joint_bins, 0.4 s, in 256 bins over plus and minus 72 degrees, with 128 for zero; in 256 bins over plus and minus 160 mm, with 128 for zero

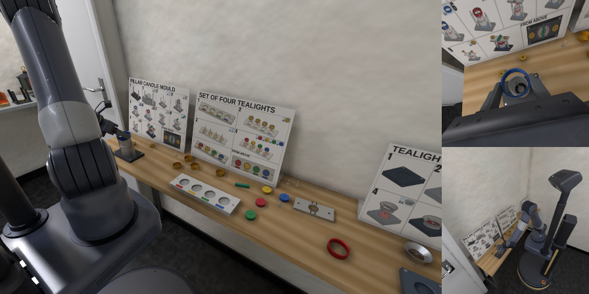R joints -68 40 103 -69 43 -57, 360 356 112, 68 -2 -73, -1 -100 2, 58. Torso joints 506. Base. Camera -91 -452 535, 73 46 -51, 54 -84 1

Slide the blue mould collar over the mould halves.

128 130 129 126 127 131 113 128 128 128 128
